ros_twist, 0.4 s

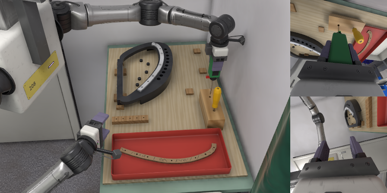R 343 -70 243, 5 99 -14, -1 -14 -99, 60. L 655 349 268, -1 0 -100, 38 -92 0, 42. Base. Camera 738 -718 1084, -25 68 -69, 95 33 -2

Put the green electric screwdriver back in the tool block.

right_twist: {linear: {x: 0.000, y: 0.000, z: 0.000}, angular: {x: 0.00, y: 0.00, z: 0.00}}
right_gripper: {position: 0.060}
left_twist: {linear: {x: 0.003, y: 0.002, z: -0.072}, angular: {x: 0.00, y: 0.00, z: 0.00}}
left_gripper: {position: 0.032}
cmd_vel: {linear: {x: 0.000, y: 0.000}, angular: {z: 0.000}}
